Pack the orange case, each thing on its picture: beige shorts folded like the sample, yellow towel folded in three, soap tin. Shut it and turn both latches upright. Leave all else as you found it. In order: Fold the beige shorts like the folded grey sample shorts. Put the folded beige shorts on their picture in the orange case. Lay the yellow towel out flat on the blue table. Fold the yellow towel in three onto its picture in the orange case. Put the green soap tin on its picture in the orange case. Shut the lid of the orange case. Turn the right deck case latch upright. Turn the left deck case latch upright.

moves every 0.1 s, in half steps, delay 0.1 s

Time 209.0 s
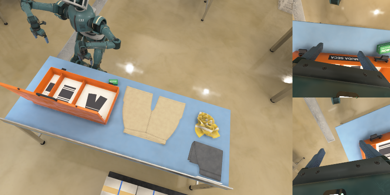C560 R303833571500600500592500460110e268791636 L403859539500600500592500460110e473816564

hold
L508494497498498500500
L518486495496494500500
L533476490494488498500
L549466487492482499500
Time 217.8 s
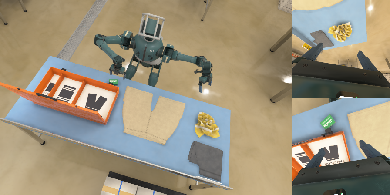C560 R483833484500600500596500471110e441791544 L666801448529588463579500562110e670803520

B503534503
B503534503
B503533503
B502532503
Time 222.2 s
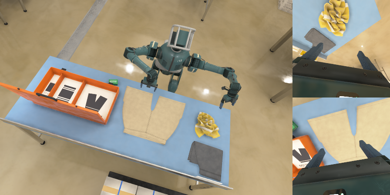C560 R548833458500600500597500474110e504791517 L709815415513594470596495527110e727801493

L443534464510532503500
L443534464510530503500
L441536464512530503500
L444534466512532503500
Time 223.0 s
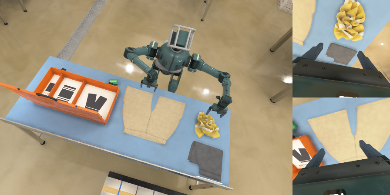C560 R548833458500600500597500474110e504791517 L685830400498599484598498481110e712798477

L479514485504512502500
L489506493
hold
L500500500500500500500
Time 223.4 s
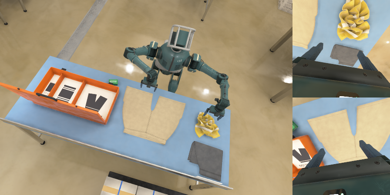C560 R548833458500600500597500474110e504792517 L681832397496599486596500473110e707799473

hold
L500500500
B499503495
B498508486
B498514475
B497520465
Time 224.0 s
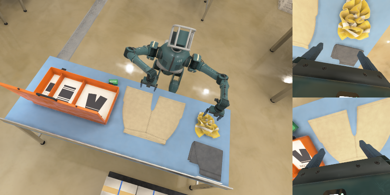C560 R548833460500600500596500473110e505792519 L679832396496599487596500471110e706799471

B496525457
B495528450
B495532444
B495534440
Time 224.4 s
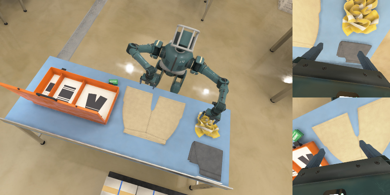C560 R546833467500600500592500461110e510792531 L668832388494599487592500460110e705799459

B496536437
B495536436
B495536437
B495534439
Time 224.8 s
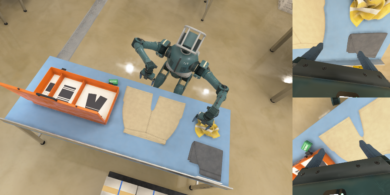C560 R545833479500600500583500444110e522792549 L650832378492599489582500443110e699799442

B496532443
B496528449
B496524457
B497520465
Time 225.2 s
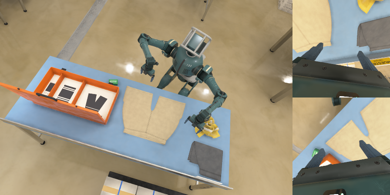C560 R546833490500600500572500431110e535792563 L632832373490599490571500430110e691799427

B498515475
B498509484
hold
hold
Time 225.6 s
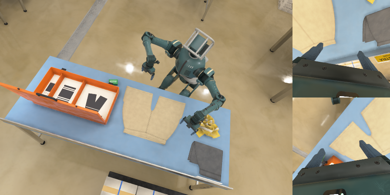C560 R547833495500600500566500425110e543792569 L623832371489599491565500424110e687799420

hold
hold
hold
hold
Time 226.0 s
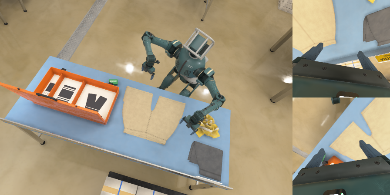C560 R547833495500600500566500425110e543792569 L623832371489599491565500424110e687799420

R514506495500496500500 L494506498498498500500
R529512488498494500492 L488514499498498502495
R547518481496490502500 L482524497496496504500
R560524476496484502487 L478530496494494504494
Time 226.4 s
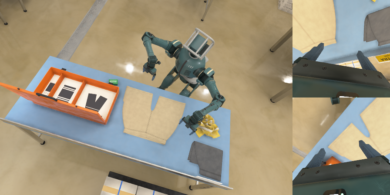C560 R551835494500600499568499427103e543792568 L621834371488599490566500425105e687800420

R576528471494480502500 L472538496494492504500
R584532468494480502493 L468542494492492507495
R588534468494480504500e515494455 L464544494492492507500
R590534466494478502493e519494451 L466544494492492507495
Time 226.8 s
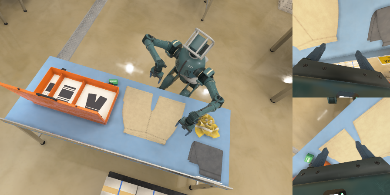C560 R568841487498600495578499438087e544792561 L615843370485598484570499429095e686803419

R590534466494478502500e522498444 L466544494492492507500
R588536466494478502493e524502442 L466544494492492507495
R588534466494478502500e528502442 L466544494490492507500
R590534468494478502493e532502440 L466542494490492507495
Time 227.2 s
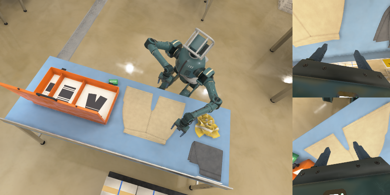C560 R587849480496599491587499451073e549791549 L607852369482596478575499434085e683806418

R590534466492478503500 L466542494492492507500
R588536466494478502494 L466544496492492507495
R586540468494480502500 L466544494492492507500
R586542468494482502500 L466542494492492507495
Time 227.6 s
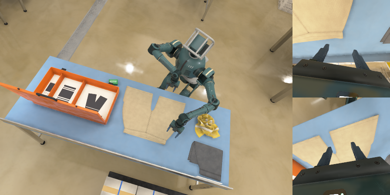C560 R606857472495599486594500467060e557793535 L600862368479593471579498438075e680810417

R582546472496488502500 L466542494492492507500e476512502
R580552474 L468544494492492507495e474510502
R578556475 L468544494492492507500
R577558477 L466542494492492507497
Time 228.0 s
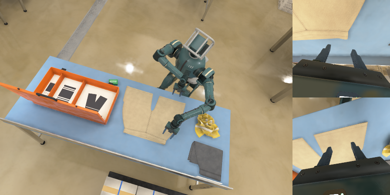C560 R624867466495599484596501473060e568796522 L592871367476590464583499444065e674813417

R569554479 L470538496492492507500
R559546482 L474532496492494505500
R545536487 L482524495494496502500
R529524490 L486516499496496502500
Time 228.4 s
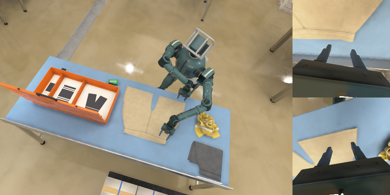C560 R638879461495599484596501473060e581803511 L586879366475587458585500448062e668817418

R514512495 L494508498
L498502500500500502497
L500500500500500500497
L500500500500500500500
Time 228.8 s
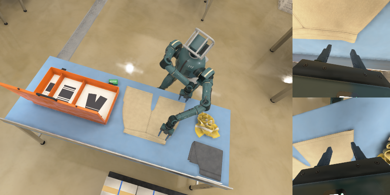C560 R641881460495598483596500473060e585805509 L585881366475587457586500449059e667818418

hold
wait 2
R500502500 L500502502
R502508500 L500506502
R502512500 L498510500
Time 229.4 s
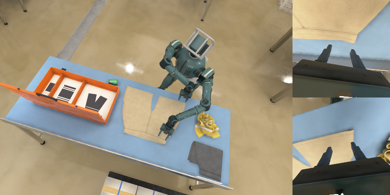C560 R641881460495598483596500473060e584805509 L585881366475587457586500449059e667818418

R502512498 L498512500
R502510498 L498512500
R502510500 L500510502
R500512500 L498510502
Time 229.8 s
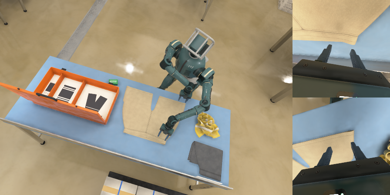C560 R641883460495598483596500473060e585806509 L584883366475587457586500449059e666820418

R500512500500500498500 L498510500
R502512498 L498510500
R502512500 L500510500
R502510500 L500512502
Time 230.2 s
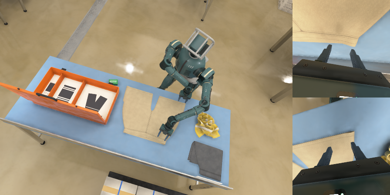C560 R641886460496598483596499473060e585808508 L584885366475587457586500449059e666821418

R502510500e498514498 L500512502
R500512498e496524496 L498512502
R500512498e496524496 L498510500
R500510498e498514498 L498510500
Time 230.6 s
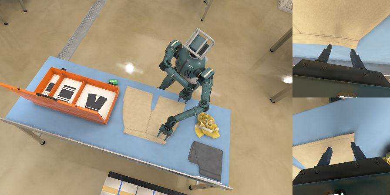C560 R642889460496599483596499473060e585811508 L584888366475587457586500449059e665822418

R502510500e498516498 L500510500
R502512500e498516498 L500510500
R500510498e498516498 L500510500
R500508500e500512498 L500508500
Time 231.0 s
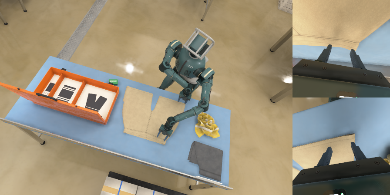C560 R642891459496599483596499473060e584814507 L584890366475587457586500449059e665823419

R500506500e500512498 L500508500
R500508500 L500506500
R500508500 L500508500
R500506500 L500506500
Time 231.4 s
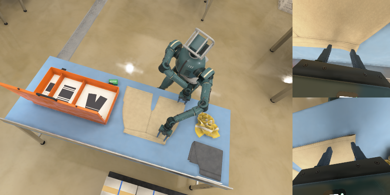C560 R642893459496599483596499473060e584817507 L584892366475587457586500449059e664824419

R500506500 L500506500
R500506500 L500506500
R500508500e496514500 L500506500
R500508500 L500506500
